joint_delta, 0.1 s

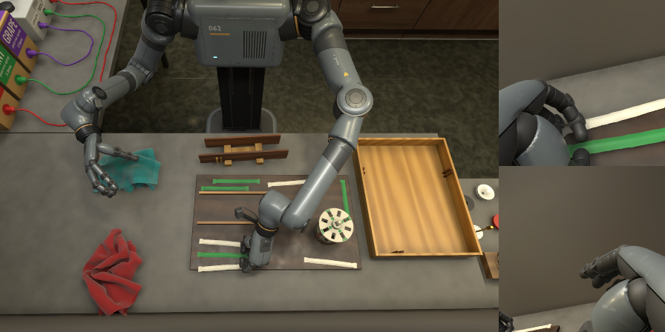R joints -8 28 26 128 78 -58 25, 524 -311 188, 36 81 -47, 92 -23 32, 96, tips 17 -13 122, 29 106 123, 6 107 125, -18 107 121. L joints 74 38 -81 57 -102 35 -120, 722 21 17, 0 -45 -90, -98 -16 8, 0, tips 17 -33 108, 25 -57 109, 6 -44 68, -13 -40 60. Torso joints 565. Base. Camera 843 26 945, -41 1 -91, -1 100 2

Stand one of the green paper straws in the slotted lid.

L508507502509503509502499t501496498i500504498m500500498r500500499 B500500500
